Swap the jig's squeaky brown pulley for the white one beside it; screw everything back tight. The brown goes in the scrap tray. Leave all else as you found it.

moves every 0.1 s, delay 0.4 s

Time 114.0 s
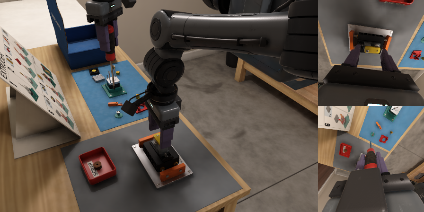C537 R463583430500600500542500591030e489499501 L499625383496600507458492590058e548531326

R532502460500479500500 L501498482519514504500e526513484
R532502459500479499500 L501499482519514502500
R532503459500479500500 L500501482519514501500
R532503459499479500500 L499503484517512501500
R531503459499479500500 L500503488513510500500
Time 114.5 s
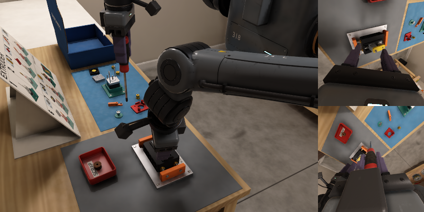C537 R477584413499600500512500599030e491497489 L499622372494590544487456589058e568540309

R528504463500481500500 L500502492508507499500
R524506469500484500500 L500501496504503500500
R517506478500488500500
R510506488499493500500
R504504494499497500500
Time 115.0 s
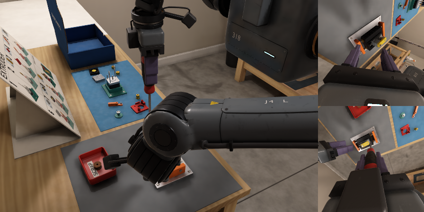C537 R495586390500600500472500596030e497496468 L499622364506572569506431572058e571545307

R501502498
hold
R500500500
hold
hold
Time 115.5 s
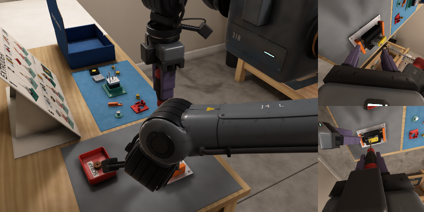C537 R501589382499600500457500590030e502498458 L499623363506571570507429571058e570546307

R501502500
R501504500
R501504500
R500503500
R500503500
R500504500500504499500
R500504499500523499500
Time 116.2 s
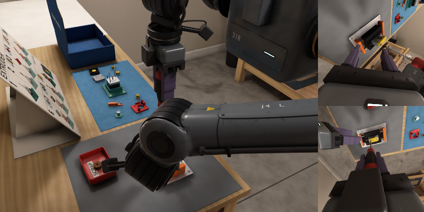C537 R501590382499600500457500590030e501498457 L499623363506571570507430571058e570546307

R500504499500544500500
R500504499500554500500
R499504500500557500500
R499505500499557500500
R499505500499556500500e487513499
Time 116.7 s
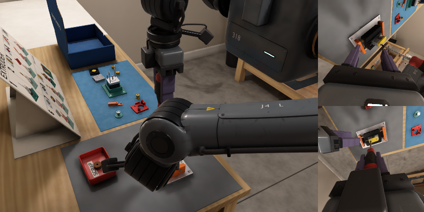C537 R501591382500600500471500596030e500500457 L499623363506571570507430571058e570546307

R499505500500556500500e492508499
R499504500500556500500e496505499
R499504500500556501500e499502500 L500500500
R499504500500557501500e498503499
R499504500500556501500e499501500
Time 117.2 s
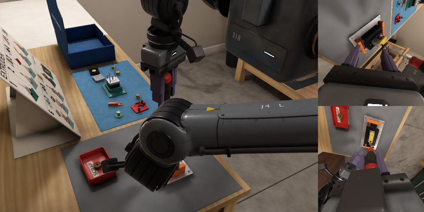C537 R501592381500600500569500572030e493506455 L499623363506571570507430571058e570546307

R499504501500556501500e499501500
R499504501500556501500e499501500
R499504501501557501500e500500499
R499504501501557501500e499502499
R500504501501556501500e500500500
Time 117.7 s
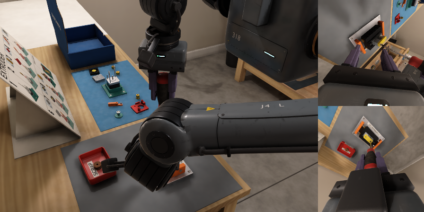C537 R501592381501600500597499475030e493507455 L499623363506571570507430571058e570546307

R500504501501556501500e498503499
R500504501501556500500e498502499
R500504501500556500500e498502500
R500504501500556500500e499501500
R500504501501556500500e500501499
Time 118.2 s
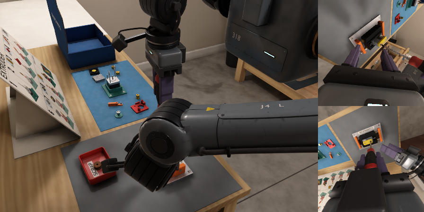C537 R501592381500600500524500403030e493507455 L499623363506571570507430571058e570546307

R500504500501557500500e499502499
R501504500500557500500e500501499
R501504501500556501500e498503500
R500504501500556500500e499501500
R500503500500552500500e497503499
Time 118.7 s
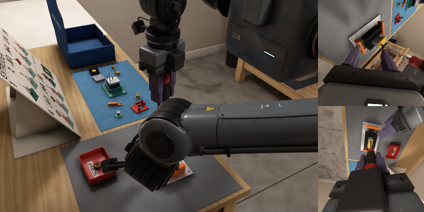C537 R501592381500600500427500432030e492507456 L499623363506571570507430571058e570546307

R500499500500532500500
R500496500500508500500
R500495500500479500500
R500497500500455500500e511488502
R500499500500446500500
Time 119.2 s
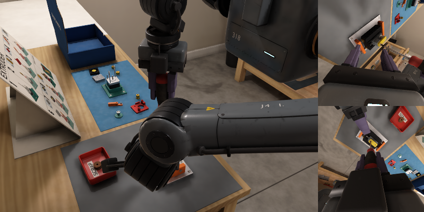C537 R501592382500600500404500529030e492508455 L499622363506571570507430571058e570546307

R500499500499445500500
R500499500499444500500
R499500500500444500500
R500500500500445500500
R500500500499445500500e514488501
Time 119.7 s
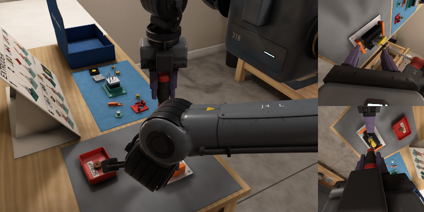C537 R501591382500600501401500483030e495504456 L499623363506571570507430571058e570546307

R500500500500444500500
R499499499500444500500
R500499499499445500500
R500500500499445500500e517489501
R500500500500444500500
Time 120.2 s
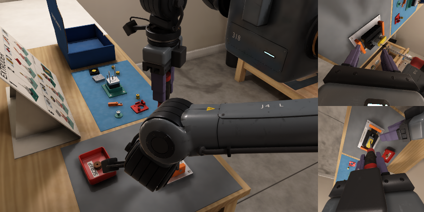C537 R501591382500600500467500405030e501498457 L499622363506571570507430571058e570546307

R500499500499444500500
R500500500499444500500e507496500
R500500500500444500500e501499499
R500500500500445500500e499500499
R500500500500445500500e499501500
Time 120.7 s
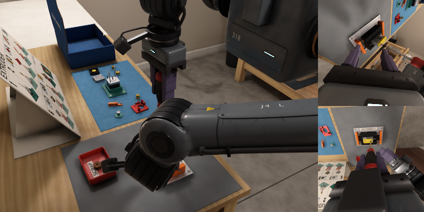C537 R501590381500600500567500426030e510493457 L499623363506571570507430571058e570546307

R501500500500444500500e499501500
R501499500500444500500e501499500
R500500500500444500500e501499500
R500500500500448500500e498501501
R500500500500468500500
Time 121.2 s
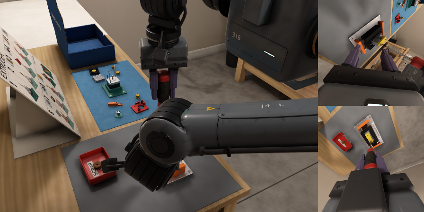C537 R501591381500600500599500513030e512492457 L499622363506571570507430571058e570546307

hold
hold
R500500500500500500500
hold
R501501501
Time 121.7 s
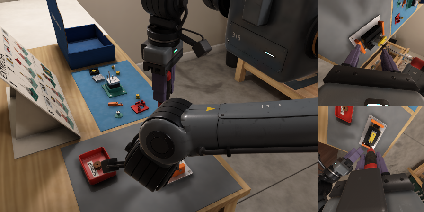C537 R501590381500600500540500592030e512492457 L499623363506571570507430571058e570546307

R501502501
R501503501500500499500
R500504500500504499500
R500504500500523500500
R500503500500544500500
R499503500500554500500
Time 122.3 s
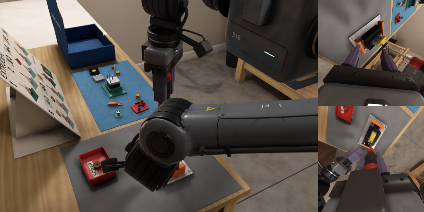C537 R501591382500600500539500592030e512492457 L499623363506571570507430571058e570546307

R499503500500557500500
R499503500500557500500
R499503500500556500500
R499503500500556500500
R499503500500557500500
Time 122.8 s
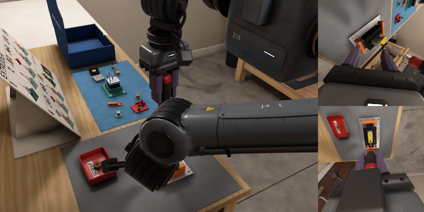C537 R501592381500600500582500557030e506495457 L499623363506571570507430571058e570546307

R499503501501557500500e487513498
R499504501501556500500
R500504501501556500500
R500504501501557500500
R500504501501557500500e495506499
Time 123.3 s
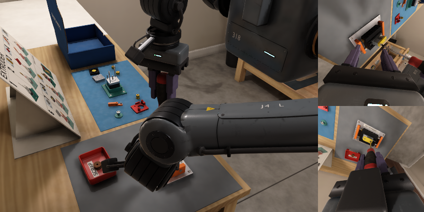C537 R501592381500600500584500446030e497502456 L499623363506571570507430571058e570546307

R500504501501556500500e498502499
R500504501501556500500e500500499
R500504501501557500500e500501499
R501504501501556500500e500501499
R501504501501556500500e500501499
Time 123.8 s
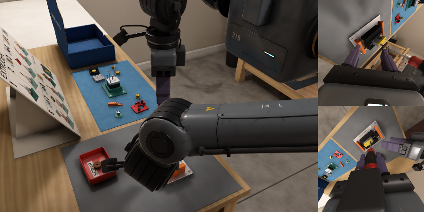C537 R501592381500600500493500400030e492508456 L499622363506571570507430571058e570546307

R501504501501557500500e499502499
R500504501501557500500e500501499
R500504501501556500500e497504499
R501503501501552500500e491512497
R500499501500533500500
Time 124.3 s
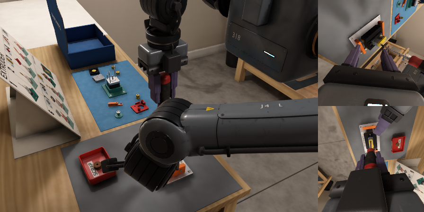C537 R501592382500600500409500458030e492507456 L499623363506571570507430571058e570546307

R500496500500508500500
R500495500500478500500
R500497500500455500500
R500499500500446500500e510488502
R500500500500445500500
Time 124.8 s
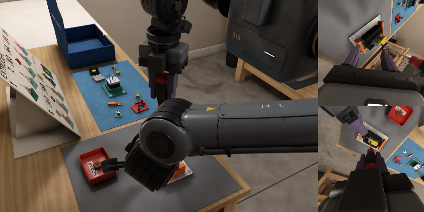C537 R501592382500600500407500538030e490510455 L499623363506571570507430571058e570546307

R500500500500445500500e512487502
R500499499499444500500
R500499499499444500500
R500500500500444500500e514487502
R500500500500445500500
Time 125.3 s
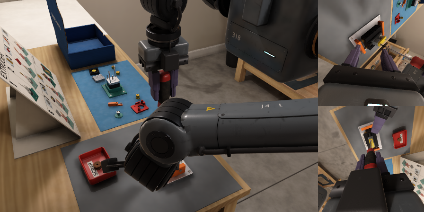C537 R501591382500600500412500453030e494505456 L499623363506571570507430571058e570546307

R500499500499445500500
R500500500499444500500e516488502
R500500500499444500500
R500499500500445500500
R500499499500445500500
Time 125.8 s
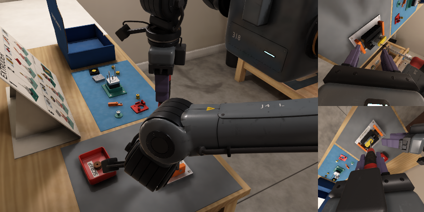C537 R501591382500600500499500400030e501498457 L499623363506571570507430571058e570546307

R500500499499444500500
R500500500499444500500e510494500
R500499501500444500500e504498500
R501500500500444500500e500500500
R501500500499444500500e499500501
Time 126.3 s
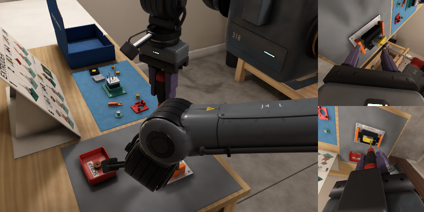C537 R501591381500600500587500451030e510493457 L499623363506571570507430571058e570546307

R500500500500445500500e500500501
R500499500500445500500e501500500
R500499500500448500500e502499500
R500500500500468500500
R500500500500489500500
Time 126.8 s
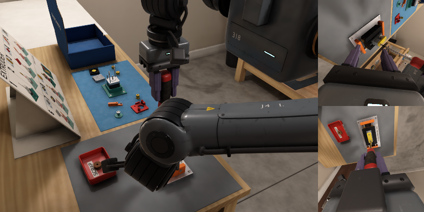C537 R501591382500600500584500554030e512491457 L499623363506571570507430571058e570546307

hold
hold
R500501500
R500503500
R500504500
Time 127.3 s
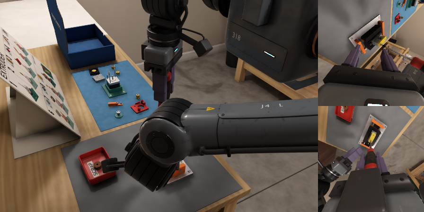C537 R501591382500600500539500592030e513491457 L499623363506571570507430571058e570546307

R500505500500504500500
R500504500500524500500
R500503500500545500500
R499503500500554500500
R499503500500556500500
R499503500500557500500
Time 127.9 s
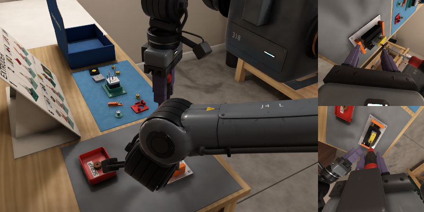C537 R501592382500600500541500591030e512492456 L499623363506571570507430571058e570546307

R499503500500557500500
R499504501500556500500e485511500
R499504501500556500500
R499504501500557500500
R500504501501557500500
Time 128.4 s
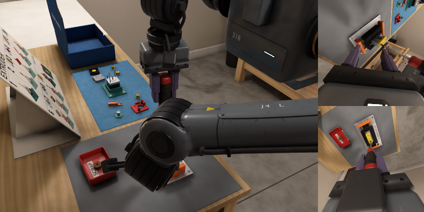C537 R501592381500600500598500518030e504497456 L499623363506571570507430571058e570546307

R500504501501557500500
R500504501501556500500e489513497
R500504501501557500500e490512498
R500504501501557500500e495506499
R500504501501556500500e497504499
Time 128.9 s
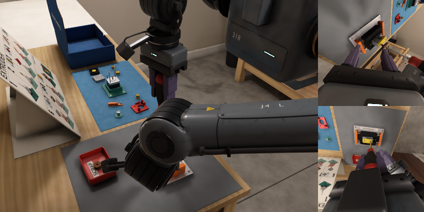C537 R501592381500600500563500422030e496504456 L499623363506571570507430571058e570546307

R500504501501556500500e499502499
R500504501501557500500e500501500
R501504501501557500500e499501499
R501504501501556500500e500500499
R500504501501556500500e498503499
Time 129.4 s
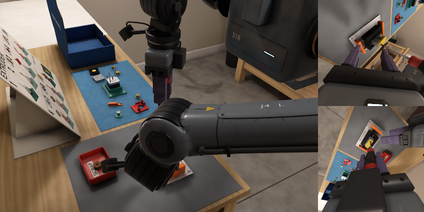C537 R501592381500600500462500407030e492508456 L499623363506571570507430571058e570546307

R500504501501557500500e499502500
R500503501500553500500e498503499
R501500501500532500500
R500496500500507500500
R500495500500479500500
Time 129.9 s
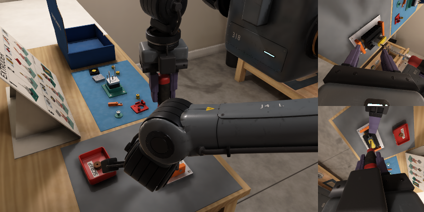C537 R501592381500600500402500478030e492508455 L499622363506571570507430571058e570546307

R500497500500456500500e511488501
R500499500500446500500
R500499500500444500500
R500500500500444500500
R500500500499445500500
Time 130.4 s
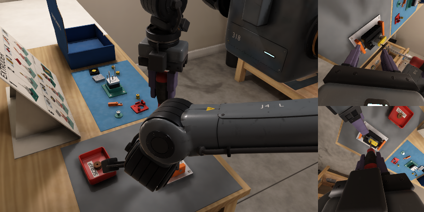C537 R501591382500600500403500524030e492507456 L499623363506571570507430571058e570546307

R500499500499445500500
R500499500499444500500
R500500500500444500500e516487500
R500500500500444500500
R500500500499444500500
